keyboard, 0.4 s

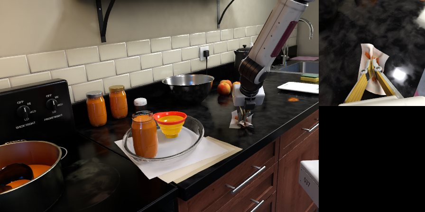R 300 388 1012, 5 80 59, 100 0 -8, 2. Camera 409, -2 30 95, 100 7 0

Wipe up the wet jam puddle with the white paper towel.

> s7 z3
